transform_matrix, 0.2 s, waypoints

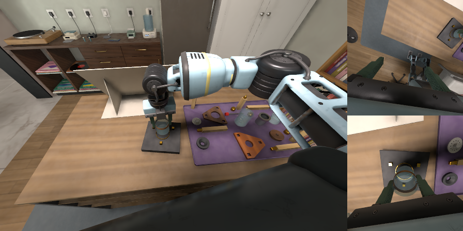R 494 -48 108, 0 -1 -100, -7 -100 1, 58. L 330 300 383, 0 0 -100, 0 -100 0, 110. Base. Camera 197 -19 505, 62 -17 -76, -26 -97 0
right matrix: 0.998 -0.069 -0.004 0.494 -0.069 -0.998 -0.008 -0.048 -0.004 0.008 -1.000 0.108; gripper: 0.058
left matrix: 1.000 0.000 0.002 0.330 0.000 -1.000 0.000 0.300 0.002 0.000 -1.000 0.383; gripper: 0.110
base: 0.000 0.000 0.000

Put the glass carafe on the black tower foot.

right matrix: 0.998 -0.068 -0.001 0.495 -0.068 -0.998 -0.005 -0.046 0.000 0.005 -1.000 0.094; gripper: 0.048
left matrix: 1.000 0.000 0.000 0.330 0.000 -1.000 0.000 0.299 0.000 0.000 -1.000 0.383
base: 0.000 0.000 -0.001
